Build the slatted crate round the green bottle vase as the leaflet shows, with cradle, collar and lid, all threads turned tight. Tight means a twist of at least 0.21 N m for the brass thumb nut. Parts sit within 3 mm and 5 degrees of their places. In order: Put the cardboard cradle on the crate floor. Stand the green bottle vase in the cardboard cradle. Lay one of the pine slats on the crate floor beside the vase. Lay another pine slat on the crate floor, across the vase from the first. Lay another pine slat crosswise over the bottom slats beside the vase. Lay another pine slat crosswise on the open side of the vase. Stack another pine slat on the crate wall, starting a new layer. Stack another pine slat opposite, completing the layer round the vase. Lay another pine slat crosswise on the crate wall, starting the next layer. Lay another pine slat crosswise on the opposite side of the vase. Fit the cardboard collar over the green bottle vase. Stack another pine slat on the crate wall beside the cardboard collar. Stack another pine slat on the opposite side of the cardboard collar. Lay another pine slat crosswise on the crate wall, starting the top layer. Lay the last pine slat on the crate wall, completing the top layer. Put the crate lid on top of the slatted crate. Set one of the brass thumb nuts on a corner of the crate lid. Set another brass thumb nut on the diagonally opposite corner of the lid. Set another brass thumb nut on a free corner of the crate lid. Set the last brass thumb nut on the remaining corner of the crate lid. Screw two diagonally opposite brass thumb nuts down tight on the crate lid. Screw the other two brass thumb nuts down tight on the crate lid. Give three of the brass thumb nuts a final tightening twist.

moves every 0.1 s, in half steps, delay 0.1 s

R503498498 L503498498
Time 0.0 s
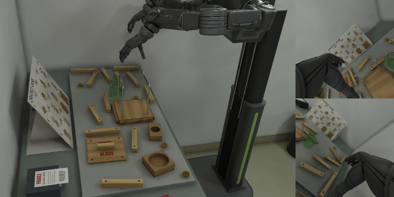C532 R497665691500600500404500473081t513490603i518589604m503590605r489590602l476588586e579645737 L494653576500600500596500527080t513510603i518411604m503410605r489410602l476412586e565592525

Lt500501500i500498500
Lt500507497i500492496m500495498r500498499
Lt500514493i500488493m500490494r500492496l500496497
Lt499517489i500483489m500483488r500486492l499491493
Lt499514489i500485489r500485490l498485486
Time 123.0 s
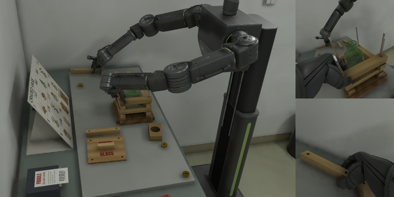C532 R431728688463592509490487599036t513515605i519563606m506564606r492534555l482533550e513653681 L485704568539592509525499403017t513477604i520447605m506447605r491464547l482465543e539644518

Rt500505500m500494500 Lt500501500i500499500m500499500
Rt500505500i500494500m500494500 Lt500501500i500499500m500499500
Rt500504500i500494500m500494500 L504500499t500502500i500498500m500498500
Rt499504500i500494500m500494500 Lt500502500i500498500m500498500
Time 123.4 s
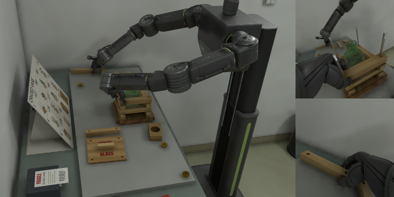C532 R431728688463592509490487599023t513521605i520556606m506556606r492534555l482533550e513653681 L485704568540591510525500403020t513478604i520445605m506445605r491464547l482465543e539644518

Rt499505500i500494500m500494500 Lt500505500i500494500m500494500r500501501l500500501
Rt500504499i499497499m500497499 Lt500504500r500502503
Rt501511497i498495498m499495497r500500498l500500499 Lt500502500r500501505l501502504
Rt502518494i498492497m499492496l501500498 Lr500501504l501503504
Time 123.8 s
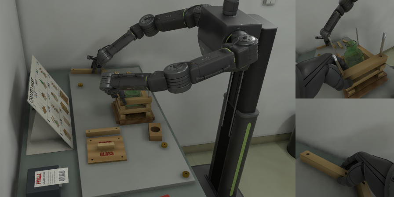C532 R431728688463592509490487599019t513521605i520553606m506553606r492534555l482533550e513653681 L486704569540591510525500403030t513482604i520440605m506440605r491466549l481465544e539644518

Rt502519494m499492496r500500497 L502496499l501501504
Rt502519494i499490497m500491496l501500498 L493484497r500500502l500500503
R504494499r500500498l501500498 L483468492
R503476498r500500498l500500498 L464448483499496503500r500500502
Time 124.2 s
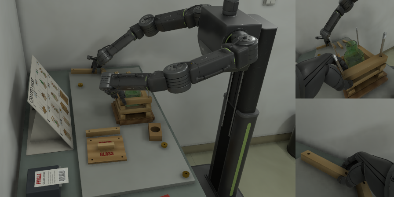C532 R431728688463592509490487599017t513523604i520553606m505553605r492534552l483533547e513653681 L485703568540591510525500403031t513482604i520439605m506439605r491466553l482467549e538643519

R505454497500496500500r500500498l500500498 L454438468499492503500r500500502l500500501
R510434486500486500500 L465448442497480507500
R518424473500472500500r500500498l500501498e515446560 L488466419497468509500e529474432
R523428463500462500500e521446566 L514484408493458512500e557474393
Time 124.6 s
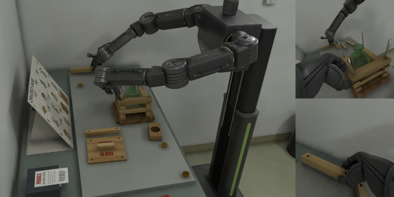C532 R432722687463592507487487598017t513523605i520552606m506552605r492534550l482533545e514647687 L478695563537592512530500405031t513482604i520439605m506439605r491466555l482467550e538640517

R527436455498454501500e526452562 L530492414495454513500e572474383
R530448452498450501500r500501499l500501499e527462557 L545496435495452513500
R529454454498448501500 L553498454493452512500
R529456454498448501500 L558498468493452512500
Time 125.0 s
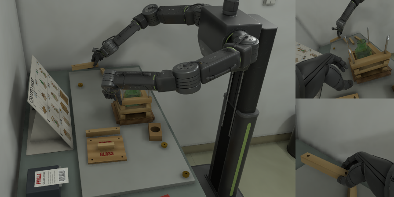C532 R435712680461592498464487592017t513523605i520552606m506552605r492534548l482534544e518640697 L482694551527595516552499415031t513482604i520439605m506439605r491466555l482467550e550635499

R529456454498448501500 L560498474491452511500
R529456451498448501500r500501499 L561498475491452511500
R529456451498446501500 L562498477491452511500
R528456452498446501500 L563504479491452508500e556448462
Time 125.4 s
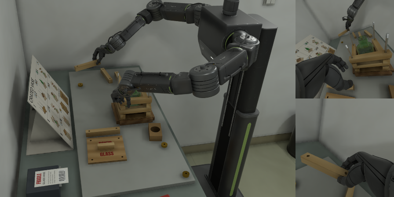C532 R439706672463592488440487579017t513523605i520552606m506552605r492535548l482535543e523636704 L490694546517597516573499432031t513482604i520439605m506439605r491466555l482467550e563629488

R528456452498446501500 L565512482491452508500e550452470
R526456453498448501500e528478530 L567524488490452507500e545476474
R526458453498448501500 L570536496490452507500
R526454453498448501500 L570546503489452505500
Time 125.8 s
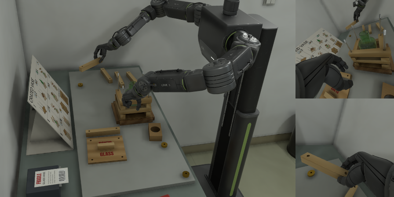C532 R443699665468592478421487559017t513523605i520552606m506552605r492536547l482535543e528633710 L500697543509599514588499453031t513482604i520439605m506439605r491466555l482467550e571624483

R525456451498448501500 L569558506487452506500
R525454451498448501500 L568564507487452506500
R526456453498448501500 L569568509486450507500
R525456451497448499500 L568570511486452505500
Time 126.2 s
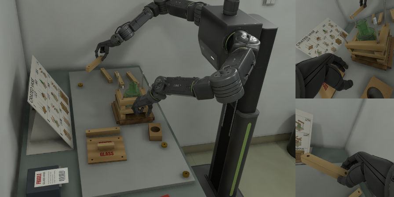C532 R447693657475592469407487535017t513523605i520552606m506552605r492536547l482535543e532631713 L510706544504600508597498476031t513482604i520439605m506439605r491466555l482467550e576634481

R526456453497448499500 L567568510486452505500
R525456451497448499500 L557558509488460503500e490560517
R525456451497448499500e502476503 L546546507492468503500e489544515
R525456451498448501500 L529528504494480502500e491526508
